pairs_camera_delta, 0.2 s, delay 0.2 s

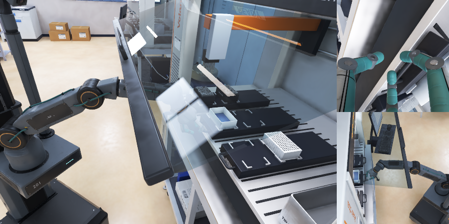R 136 82 992, 50 64 58, 82 -56 -10, 34, tips 0 -26 147, 22 9 146, -22 10 146. Camera 562, 6 -84 -53

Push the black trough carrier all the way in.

position x=-41 y=-10 z=-29 rotation rx=+0.2 ry=+1.3 rz=-1.1 grip=+10 thumb thumb_x=+0 thumb_y=+0 thumb_z=+0 index index_x=+2 index_y=+14 index_z=+2 middle middle_x=-1 middle_y=+8 middle_z=+1
